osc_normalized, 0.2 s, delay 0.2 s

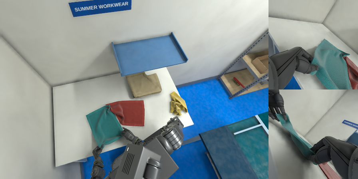R 313 -50 24, 65 21 -73, 69 23 68, 0, tips 14 31 105, 23 41 105, 4 41 106, -10 38 102, -23 75 92. L 326 132 50, 39 -82 -42, -77 -54 34, 0, tips 13 -34 105, 19 -45 107, 4 -43 108, -10 -38 102, -23 -40 92. Base. Camera 121 49 1214, 35 -31 -88, -59 -81 6

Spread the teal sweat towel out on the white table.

[0.062, 0.013, 0.002, -0.001, 0.001, 0.032, 1.00, 0.000, 0.000, 0.000, 0.000, 0.000, 0.000, 0.000, 0.000, 0.000, 0.000, 0.000, 0.000, 0.000, 0.000, 0.000, 0.041, 0.010, 0.002, -0.002, -0.001, 0.029, 1.00, 0.000, 0.000, 0.000, 0.000, 0.000, 0.000, 0.000, 0.000, 0.000, 0.000, 0.000, 0.000, 0.000, 0.000, 0.000, -0.058, 0.023, -0.026]
